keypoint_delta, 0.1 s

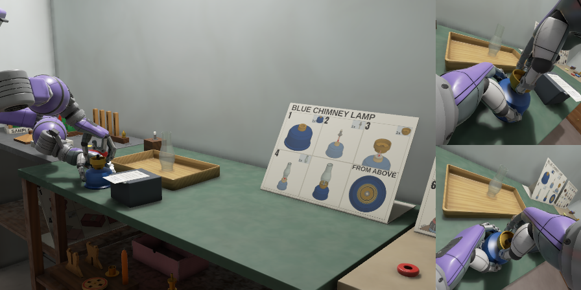R -388 392 1507, 0 100 0, 99 0 13, 45, tips 15 16 125, 24 75 126, 6 77 126, -10 41 60. L -391 452 1510, 49 55 -68, -81 0 -58, 79, tips 16 1 125, 24 -92 126, 6 -93 125, -10 -43 56. Base. Camera 482, 0 22 97, 100 0 0

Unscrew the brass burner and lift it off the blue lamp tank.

R500500499522500482478500518t500505500i499498500m500496499r500500500 L500500500512499509488500491t502463498i498521500m499516499r500500500 B500500500
